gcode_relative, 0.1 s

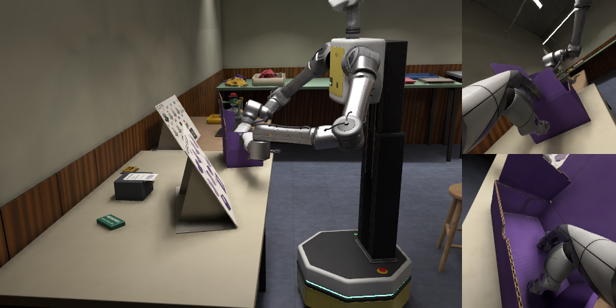R 557 -46 798, 2 0 -100, 68 74 1, 76, tips 11 5 134, 25 97 135, 7 97 135, -11 97 131. L 542 151 870, 15 -72 -68, -13 67 -74, 57, tips 13 -14 134, 24 -87 135, 6 -88 136, -11 -88 131. Base. Camera 694 1998 1385, -4 -96 -28, -100 5 -3

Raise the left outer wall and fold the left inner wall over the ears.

T1 G91 G1 X0.0 Y0.0 Z0.0 A0.0 B0.0 C0.0 S71.8
T2 G91 G1 X1.4 Y-9.2 Z0.2 A3.2 B0.3 C-2.0 S56.7
